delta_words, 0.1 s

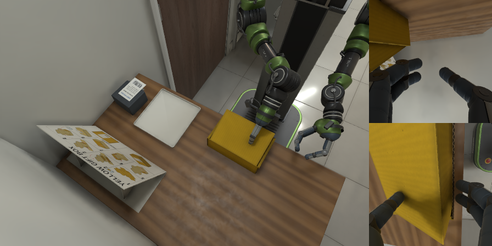R 204 867 400, -13 97 -18, 57 22 79, 77, tips 0 -48 145, 12 45 146, -12 45 147. L 351 843 308, -75 30 -60, 58 -15 -80, 26, tips 0 22 145, 12 -21 146, -12 -21 146. Base. Camera 979, -8 88 46, 100 9 0

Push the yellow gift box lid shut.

R right 1 down 11 away 4 tipaway 0 open 8t500496500i500504500m500504500 L right 0t500500500i500499500m500500500 B500500500
